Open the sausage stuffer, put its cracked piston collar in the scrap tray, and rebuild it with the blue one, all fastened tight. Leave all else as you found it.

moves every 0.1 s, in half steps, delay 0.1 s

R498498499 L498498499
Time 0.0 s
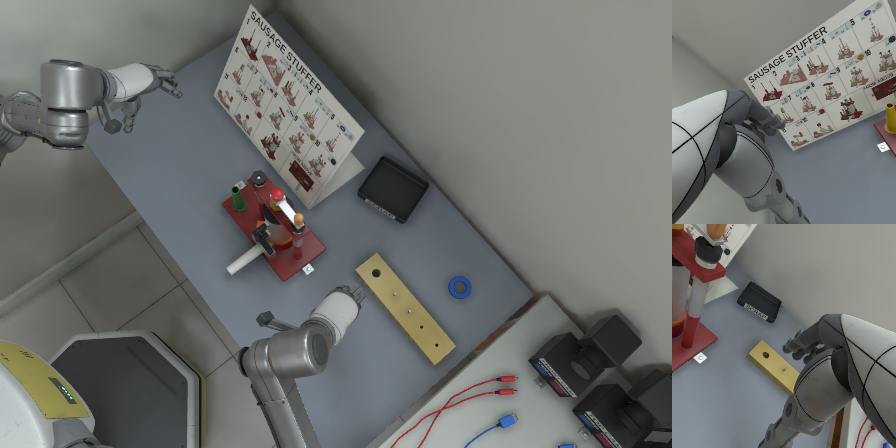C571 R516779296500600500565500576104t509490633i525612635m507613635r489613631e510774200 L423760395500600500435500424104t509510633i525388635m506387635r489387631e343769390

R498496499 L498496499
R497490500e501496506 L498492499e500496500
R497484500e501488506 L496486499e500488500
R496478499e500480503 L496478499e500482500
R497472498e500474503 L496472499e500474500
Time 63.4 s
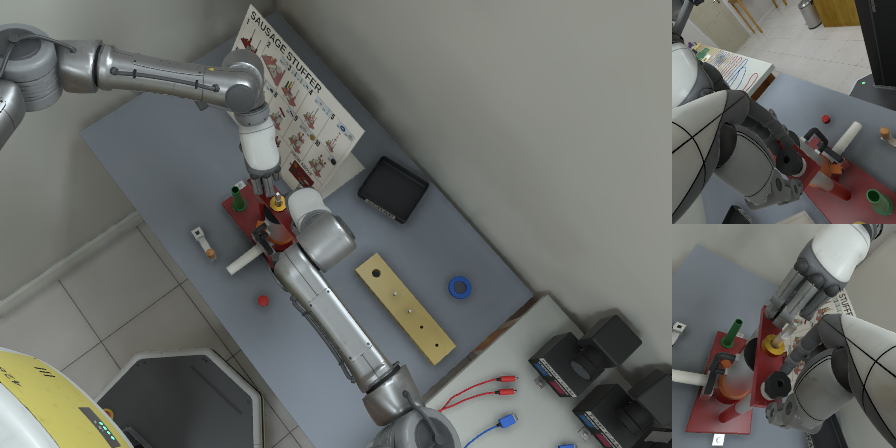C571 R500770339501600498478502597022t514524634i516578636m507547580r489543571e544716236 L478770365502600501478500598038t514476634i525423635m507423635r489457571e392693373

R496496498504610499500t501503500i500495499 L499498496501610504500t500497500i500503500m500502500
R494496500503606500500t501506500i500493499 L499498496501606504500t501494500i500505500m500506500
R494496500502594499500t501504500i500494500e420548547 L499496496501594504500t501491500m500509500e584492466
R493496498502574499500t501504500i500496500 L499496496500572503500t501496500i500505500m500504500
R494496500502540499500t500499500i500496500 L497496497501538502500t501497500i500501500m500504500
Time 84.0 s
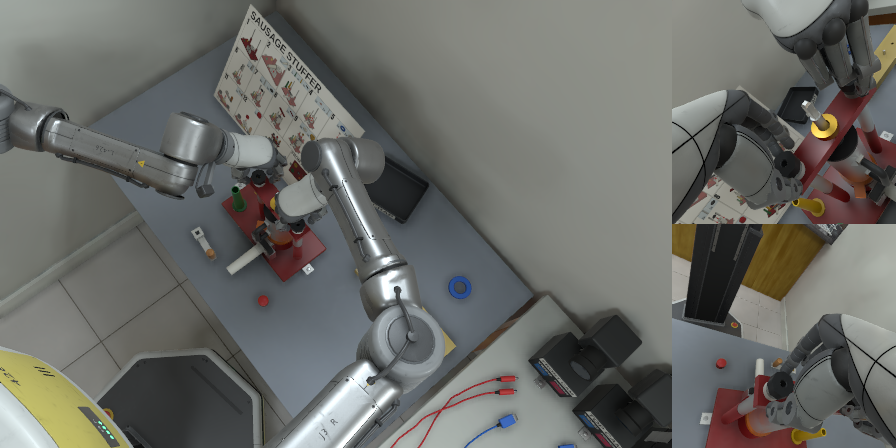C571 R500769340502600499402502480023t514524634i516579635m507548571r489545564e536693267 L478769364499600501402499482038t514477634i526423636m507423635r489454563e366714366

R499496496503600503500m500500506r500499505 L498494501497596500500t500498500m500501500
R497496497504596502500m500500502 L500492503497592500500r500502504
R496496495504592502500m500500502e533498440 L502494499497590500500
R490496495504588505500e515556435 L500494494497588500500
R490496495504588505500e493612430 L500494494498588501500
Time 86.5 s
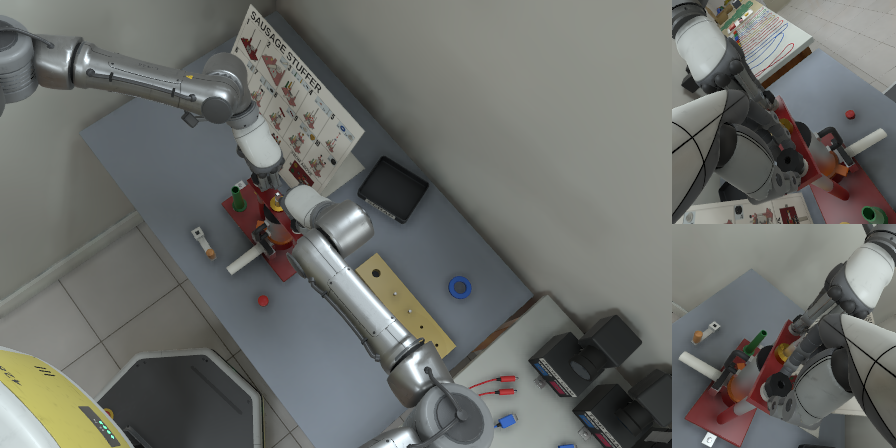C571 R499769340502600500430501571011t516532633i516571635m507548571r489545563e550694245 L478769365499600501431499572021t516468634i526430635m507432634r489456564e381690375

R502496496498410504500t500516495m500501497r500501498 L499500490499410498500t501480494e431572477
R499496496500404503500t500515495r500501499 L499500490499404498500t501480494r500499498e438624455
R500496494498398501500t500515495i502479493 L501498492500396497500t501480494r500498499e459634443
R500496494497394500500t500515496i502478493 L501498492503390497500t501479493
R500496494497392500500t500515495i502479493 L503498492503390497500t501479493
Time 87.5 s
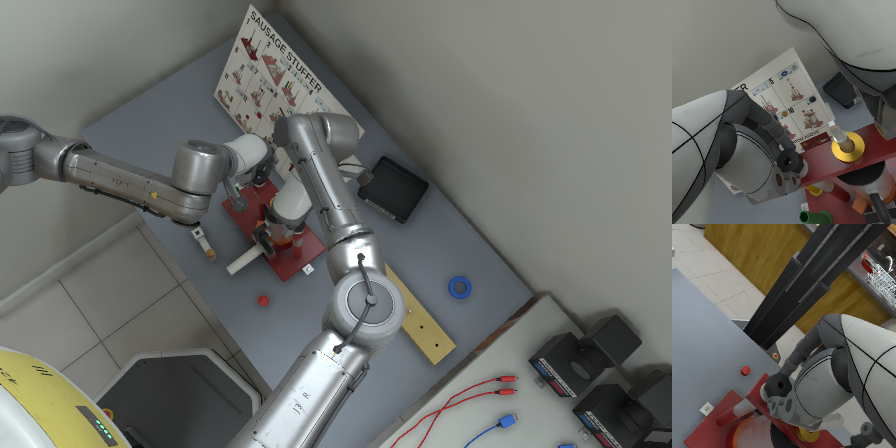C571 R498769340499600500441500419012t515531633i517570635m507548568r489547560e521692281 L477769365500600499441500419021t515469634i525430635m507433634r489453560e375731355

R505490496t500516495 L506490495t501479493
R505488496t500517495 L506488495500498500500t501479493
R505486496t500517495 L506486495t501479493m500506498
Rt500517495 Lt500479493
Rt500516495 Lt500479493
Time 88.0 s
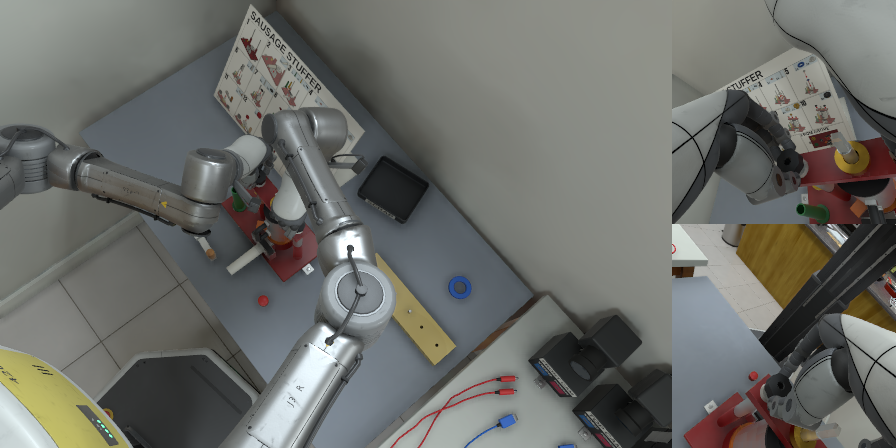C571 R499769340500600500452500412012t515531633i516571635m507548568r489547560e519691283 L477769365499600500452499412021t515468634i526430635m507432635r489453560e378733353

Rt500516495 Lt500479493
Rt499516495 Lt500479493
R503488495500500500500t500511497i503485496 L506488495t500485496i499507498m500505498
R503494495500496500500t500503499i501495499 L506494495502494499500t500496499i500502500m500501500
R505498496502498499500t500499500i500501500 L506498495502496499500t500501500i500499500m500499500
R505500496502518499500 L506498495500516497500
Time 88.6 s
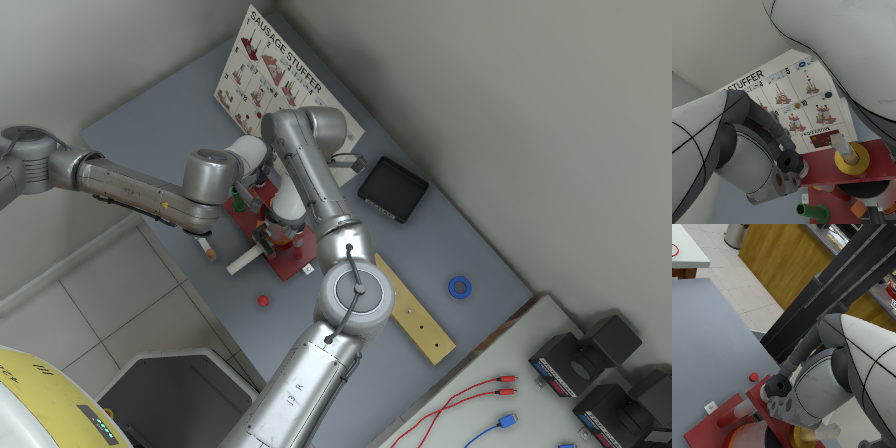C571 R499769340500600499454499411013t515531634i516571636m507548568r489547560e519691283 L477769365499600500453500411023t515470634i526430635m507432635r489453560e379733353

R503500495502544499500i500501500 L505498496499542498500i500499500m500499500
R500500497501572502500t500499500 L502500499500570500500t500500499i500498500m500500499
R499500498501592502500t499497500i500503500e561510448 L502498499500590500500t500502500i500496500m500497500e442434549
R499498498501606502500t499495500i500505500m500499504r500498504 L499498498499602498500t499505500i500494500m500492500r500502504
R499498496501610502500m500498507r500499505e579508417 L499496498499606498500t499505500m500491500r500501505
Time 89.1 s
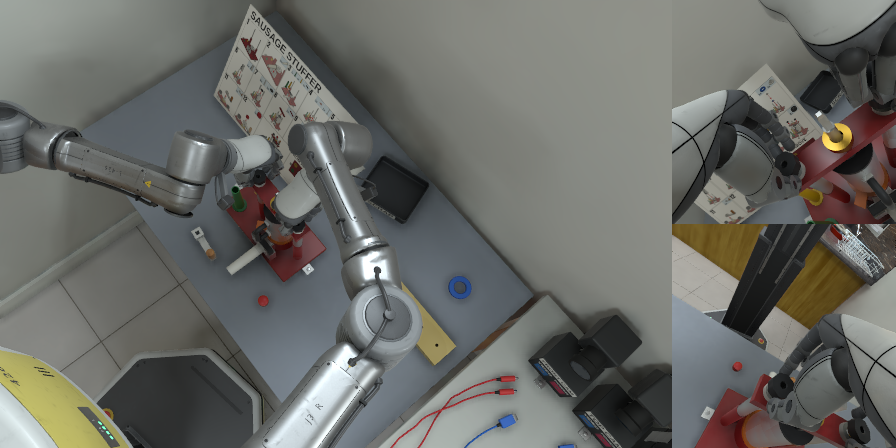C571 R499769339501600500414501449018t515528634i516576636m507548568r489547560e527692276 L479769364499600501413499450030t515473634i526426635m507428635r489453560e370724359

R499496496503608503500m500499509r500499506 L499496498497604500500m500495500r500501506
R499496496503606503500i500500499r500499506 L497496500497602500500t500501500m500499500r500501506
R499496496503602503500i500499500m499500505r500499505e556492424 L498496501497596500500
R500496497504596502500m499500503r500499504 L500494503497592500500t500499500r500502504e560436525
R497496497504594502500r500499503e535498439 L500494500497590500500
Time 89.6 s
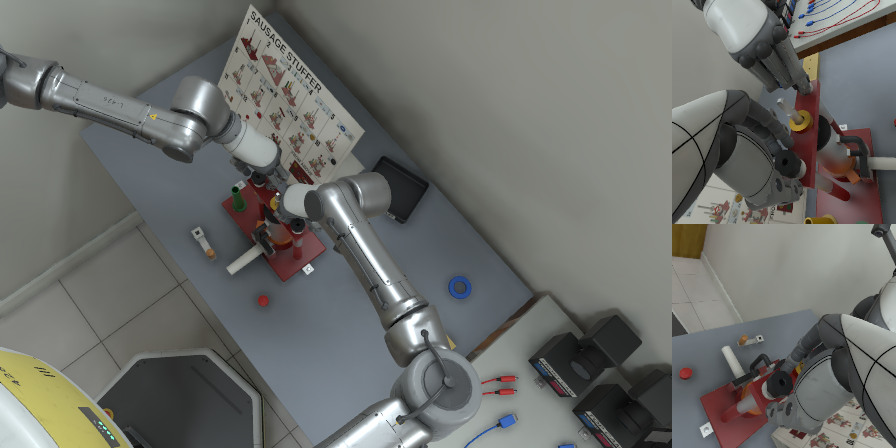C571 R500769339502600499408502539022t514524634i516578635m507547578r489544569e545692255 L478769365499600502408499540038t514477634i526423635m507422635r489456569e370697373

R490496495503590503500m500500502e515558432 L500494494497590500500
R489496493504590505500e493612427 L500494494498590501500
R496496495504600502500e471630435 L500494494497598503500
R497496497504608502500 L500496494498606504500
R496496498506612500500m500501500 L500496494500612503500
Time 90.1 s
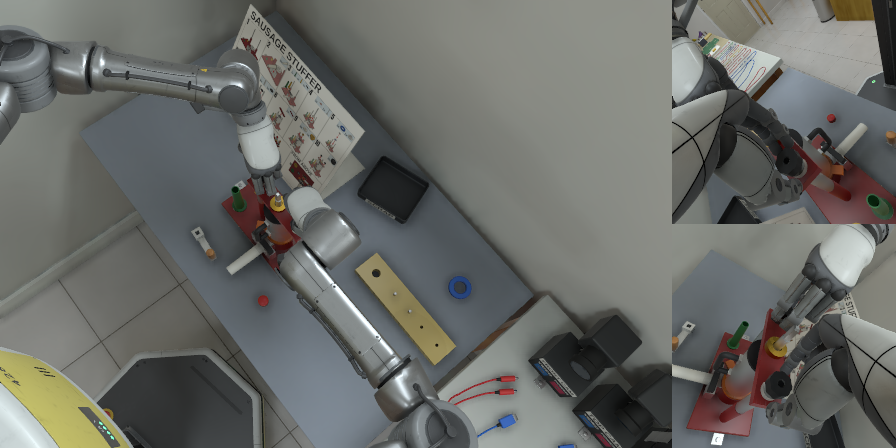C571 R500769339501600498470502595022t514524634i516578636m507546580r489543571e547708238 L478769365501600500470500595038t514476634i526423635m507422635r489457571e389694373

R494498500504612499500i500497500 L499498496500612503500t500499500i500501500m500501500
R494496500504608499500t501504501i500494500 L497498497501606504500t501495500i500505500m500505500e609492465
R494496500502600499500t501507501i500494500 L497496497503598503500t501492500i500508500m500508500
R494496500502582499500t501509501i500494500e432540547 L497496497503580503500t501496500i500505500m500505500
R494496500502556499500t500501500i500498500 L497496497501556504500t501497500i500505500m500505500e548484480
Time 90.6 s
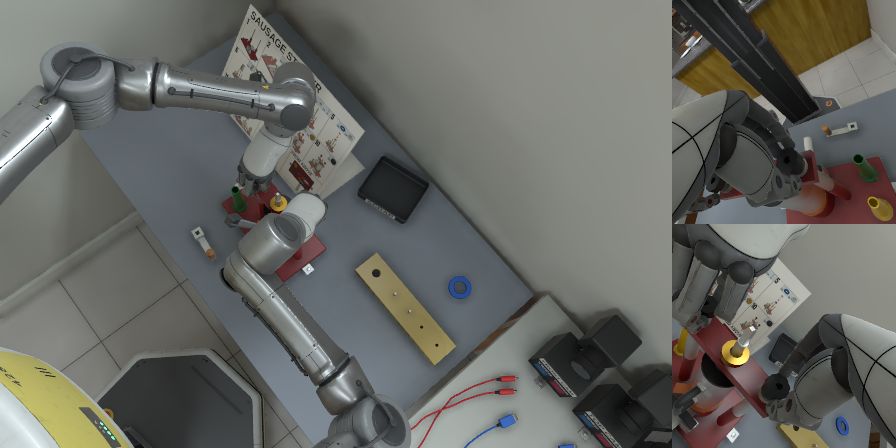C571 R500769339499600499560501580016t515528635i516573636m507547580r489543571e528732241 L479769365502600499560499580027t515471634i526428635m507428635r489457571e414693367

R497496500502512499500t500505498i500494498m500500499r500500499 L499498498503512503500t500497500i500499500m500503500e526474494
R497498500502470499500t501513496i502486496m500500497r500500497 L499498498501470502500m500503500
R499496498502436499500t502521493i503480493m500500496 L499498498501434502500t499500500i499502500m500501500
R499496498501412502500t501520494r500500497 L497498497500412500500t500493498i499507499m500504498r500500499
R497496497500398503500t502521493i503480493m500500497r500500497e581428463 L496498498500398500500t501485495i499511497m500508496r500500497
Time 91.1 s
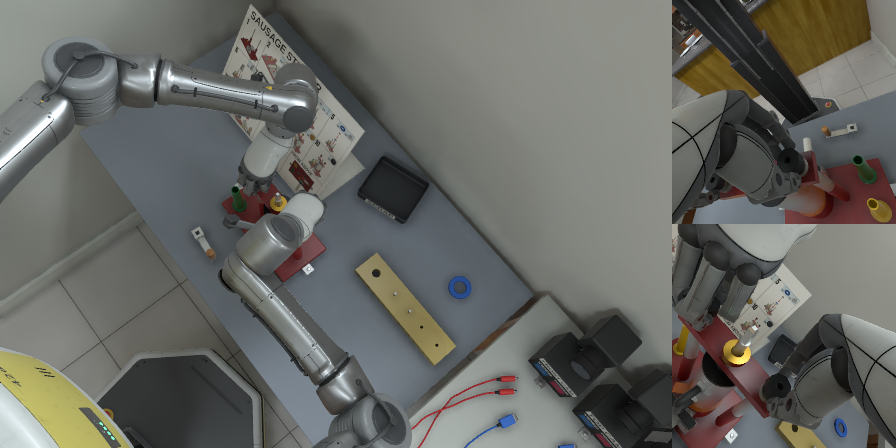C571 R499769339501600499546500589012t515530634i517569635m507547577r489543569e529732241 L479769365500600501546499589024t515470634i526428636m507430636r489457571e416690367

R497496497500392503500t502521494m500500497r500500497 L496498498500390500500t502479494i499511497m499510496
R497496497501392504500t501521494m500500497r500500497 L496498498499388498500t502480494m499508497r500500497
R497496497501392504500t501520494m500500497r500501497 L496496498499390498500t502479493i498511497m499508497r500500497
R499496496501398504500t501520494m500500497r500501497 L496498498499396498500t502480493r500500497e405496515
R502496496498406504500t501520494m500500497r500501497 L496498498499404498500t501480494r500499497
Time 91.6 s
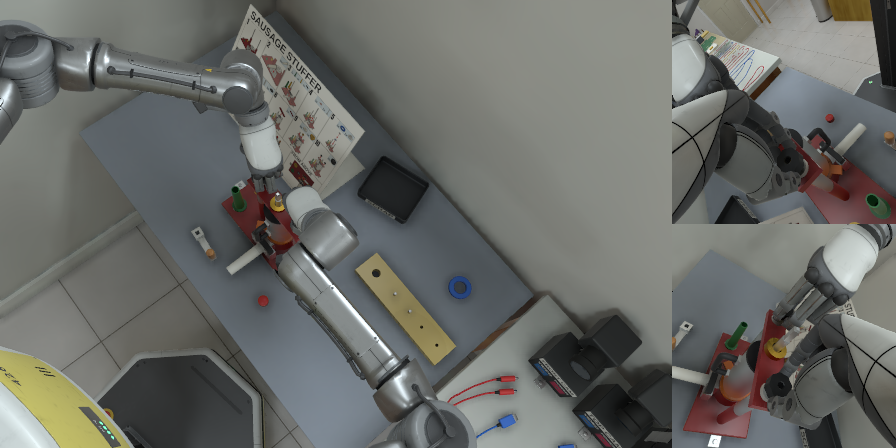C571 R499769340502600500452501588011t515531634i516570635m507547572r489544564e547709238 L478769365499600501453498588020t516468634i526430636m506433634r489457566e391692374

R502496496498410504500t501520494m500500497 L497498497500408497500t501480494r500499497
R502496496500412503500t501519494i504478493m500501497r500501498 L498500494500410497500t501480494r500499497e436508499
R499496496500410503500t501518494 L499498490500410497500t501480494r500499497e433566480
R499496496498406501500t501518495r500502499 L499498490500404497500t501480494e437622457
R499496496498398501500t500517495 L501498492500396497500t501480494r500499498e455636444
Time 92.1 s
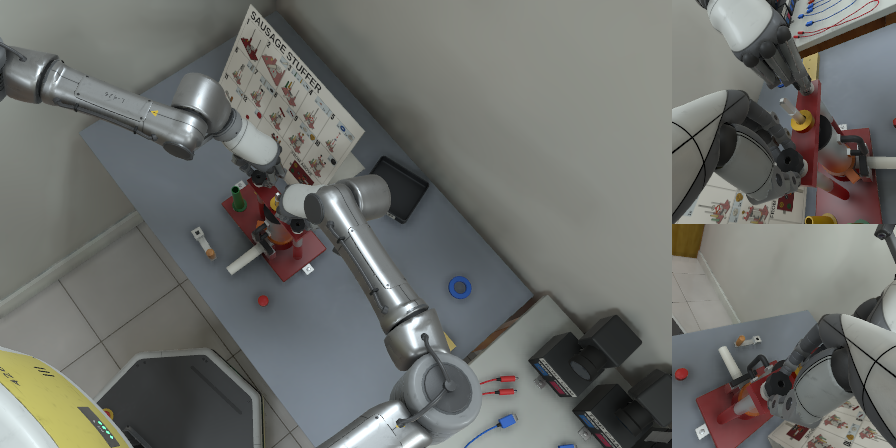C571 R499769340501600501403501523011t516533634i517571635m507548568r489545561e546693253 L478769365498600501403498524021t515468634i526430636m506433634r489455562e371694374

R500496494497394500500t501517495 L502498493500392497500t501479494r500498499
R500496494497392500500t501517494 L502498493502390496500t501479494m500507498
R502498493497396500500t501517494 L503498492503392497500t501479493
R502498493499402498500t501518494i503477492 L505498493502400499500t501479493
R503498495499422498500t501518494e433488557 L505496493502420499500t501480493
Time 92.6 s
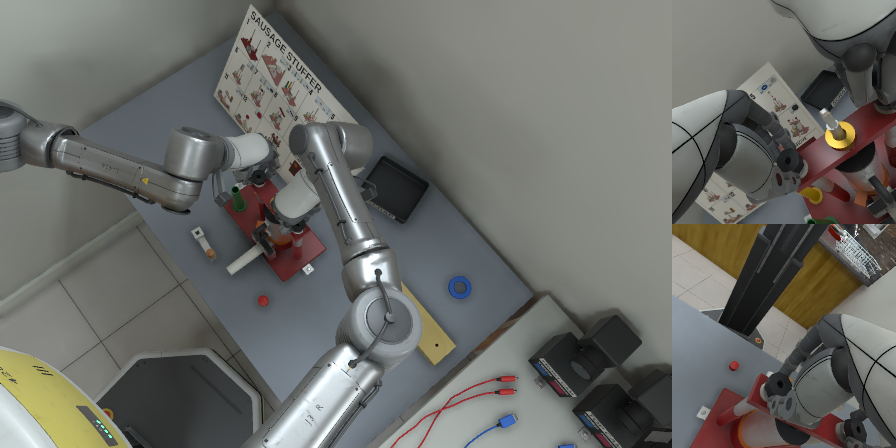C571 R499769340499600501425500434012t516532634i517571635m507548568r489547560e528694275 L477769365500600499424499435021t515469634i526431636m506433635r489453560e369724360

R503496495497444497500t501518494 L505496493503440500500t501480494i499510497
R503494495500470497500t501518494 L506494495503466500500t500481494m501506497
R502494496t501519494 L506492495t500479493
R502492496t501519494 L505490496t500480494
R502490496t501519494 L505488496t500479493
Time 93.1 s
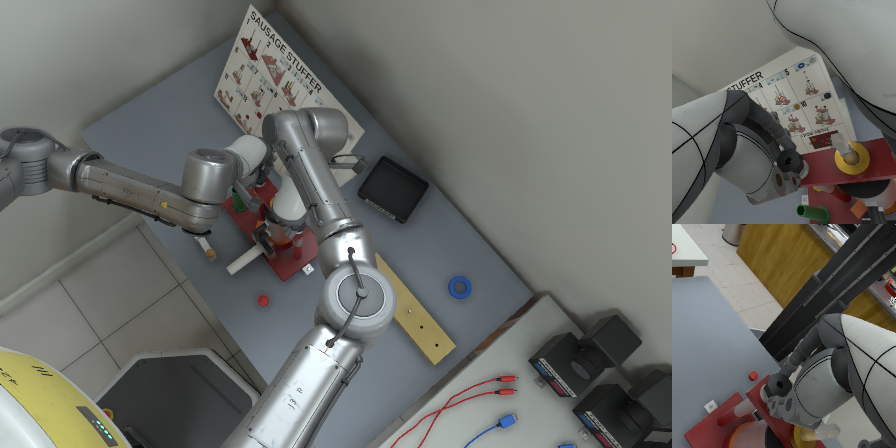C571 R499768340500600500453500412012t515531634i516570635m507548568r489547560e519691282 L477768365500600500452500412021t515469634i526431636m507433634r489453560e378733352

Rt501519494 L505490496t500479493
R502496496500500500500t501519494 Lt500479493
Rt501519494 Lt500479493
Rt501519494 Lt500479493
Rt501519494 Lt501479493
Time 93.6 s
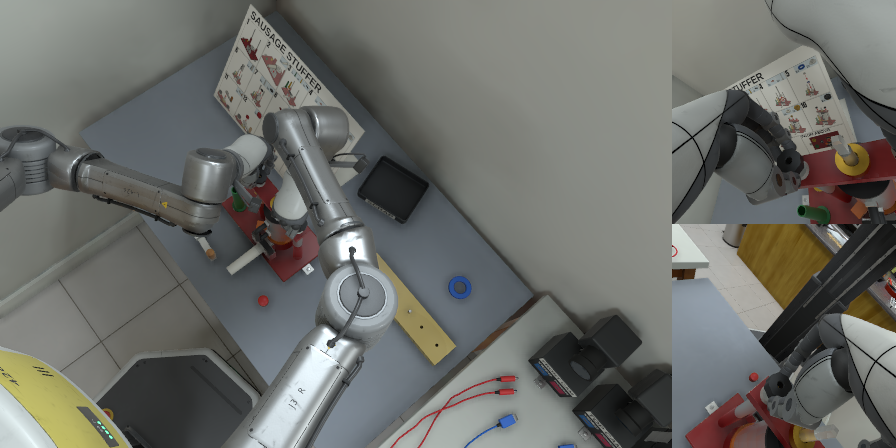C571 R499767339500600500453500412012t515531634i516570635m507548568r489547560e519691282 L478768365499600500452500412021t515469634i526431635m507433634r489453560e379733353

Rt501519494 Lt501479493
Rt500519494 Lt501479493i498511497m499506498
R499500496t500519494 Lt501479493
Rt500519495 Lt501479493
Rt500519495 Lt500479493
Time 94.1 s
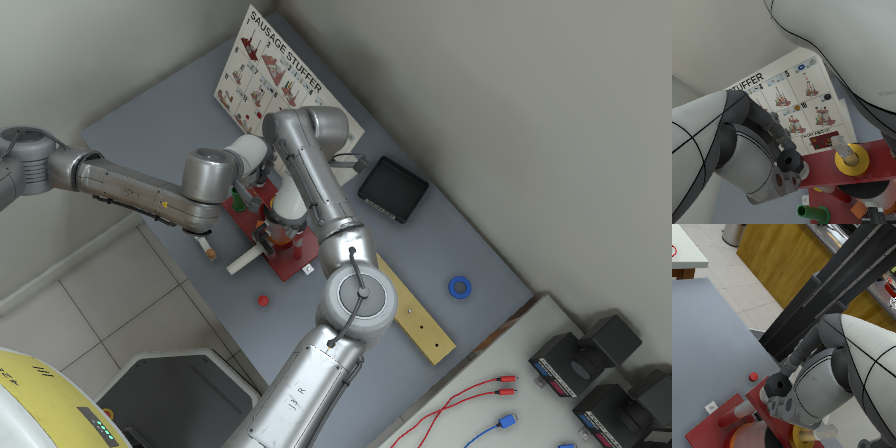C571 R499767339500600500452500412012t515531634i516570635m507548568r489547560e519691282 L478768365499600500452500413021t515469634i526431636m506433634r489453560e379733353

Rt500520494 Lt500479493
Rt500520494 Lt500479493
R499492496t500520494 Lt500479493
R499478496t500520494 Lt500479493
R502468487500506500500t500521494 Lt500479493
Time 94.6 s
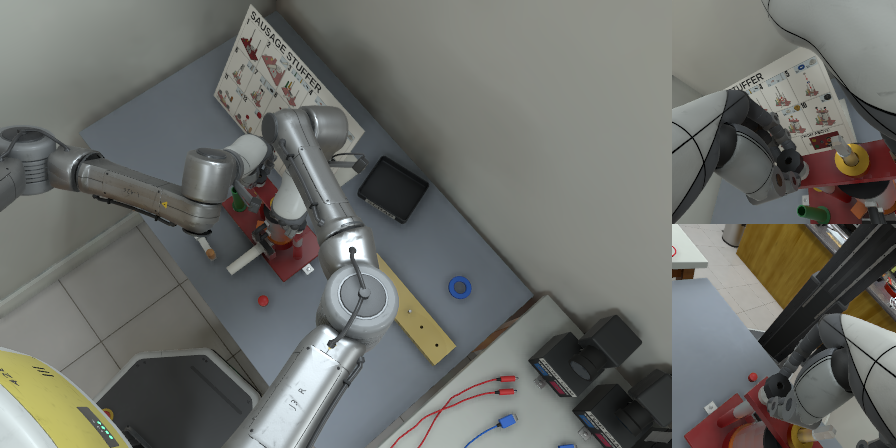C571 R499766339500600500453500412012t515530634i517569635m507548568r489547560e520691282 L478768365499600500452500413021t515469634i526431636m506433634r489453560e379733353

R508470472500516500500t500521494 Lt500479493
R515478453500524500500t500520494 Lt500479493
R518488438500532500500t500520494e569496439 Lt500479493
R520498433501536502500t500520494e569500430 Lt500479493
R518502435500538503500t500520494e562504428 Lt500479493
